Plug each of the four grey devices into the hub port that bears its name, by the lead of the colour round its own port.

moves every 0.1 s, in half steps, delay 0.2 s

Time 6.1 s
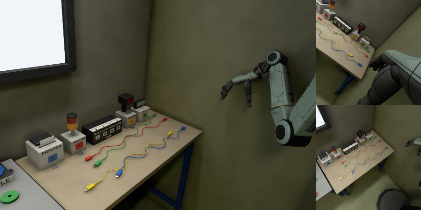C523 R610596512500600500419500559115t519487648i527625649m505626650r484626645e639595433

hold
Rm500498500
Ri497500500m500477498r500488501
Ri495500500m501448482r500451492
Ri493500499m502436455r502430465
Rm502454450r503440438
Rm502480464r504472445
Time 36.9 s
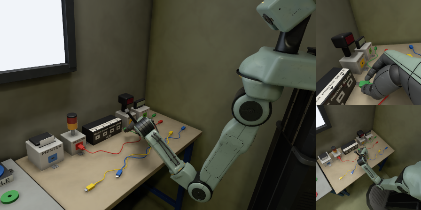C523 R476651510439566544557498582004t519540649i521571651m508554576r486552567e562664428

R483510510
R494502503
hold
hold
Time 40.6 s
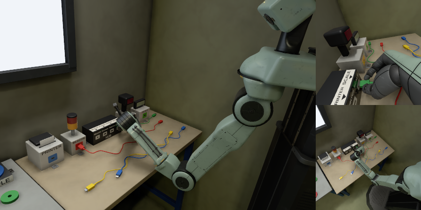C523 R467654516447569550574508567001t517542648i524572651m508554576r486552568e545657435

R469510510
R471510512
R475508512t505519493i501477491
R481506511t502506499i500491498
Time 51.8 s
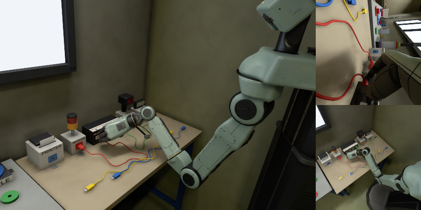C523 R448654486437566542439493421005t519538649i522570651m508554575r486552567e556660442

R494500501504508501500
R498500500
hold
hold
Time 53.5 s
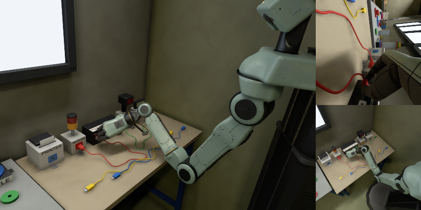C523 R445654488437568538443492418005t519538648i521570650m508554575r486552567e553658446

R504500499
R507500495
R505500495t502515496i502485495
R504500497t501510498i501491497
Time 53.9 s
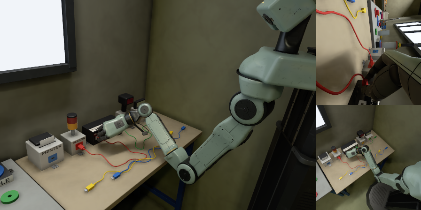C523 R446654488437568538443492418004t518538648i522569650m508554575r486552567e553658446

Rt502508498i501492497
hold
hold
R500500498502506500500i501492498
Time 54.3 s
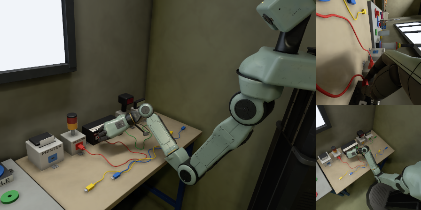C523 R447654487437567538443492418005t518538649i521570650m508554575r486552567e554658445

R499500496502514502500
R499500494503516504500
R499500494503514504500
hold
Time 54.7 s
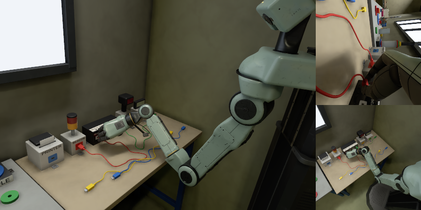C523 R447654487438567542439492421005t518538649i521570650m508554575r486552567e555659443

hold
hold
R499498504497490496500
R499498506497482494500
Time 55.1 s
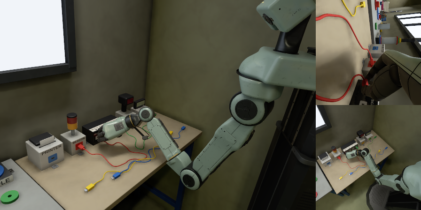C523 R447654486440566546434492425005t518538649i521570651m508554575r486552567e556660441

R497498507497488496500t501510498i501491497
R497500505t501509498i501492497
R496500503
R496500503
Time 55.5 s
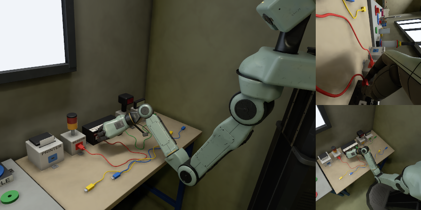C523 R446654487438568540440493420005t518538649i521570650m508554575r486552567e553659444

R494502503
Rt501510497i501491497
R496502503t501512497i502489497
Rt501513496i502488496
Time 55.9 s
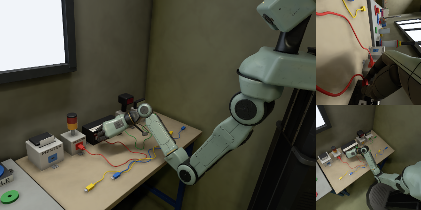C523 R446654488438568540440493420005t518538649i521570650m508554575r486552567e553658445

Rt501515495i502486495
Rt502517495i503484495
R498500502t502518495i503483494
R504500499
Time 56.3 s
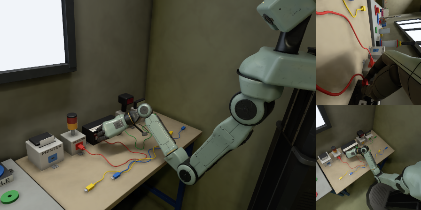C523 R445654488438568540440493420004t518538648i522569650m508554575r486552567e553658445

R507500495
R507500495t503515496i502485495
Rt503510498i501491497
Rt503508498i501492498
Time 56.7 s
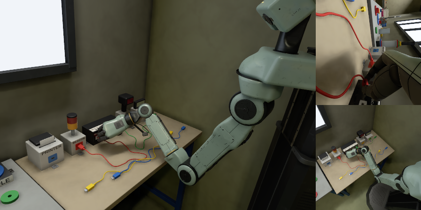C523 R446654487438568540440493420004t517539648i522569650m508554575r486552567e553659444

Rt502508498
hold
R500500498499506504500
R499500496499512506500
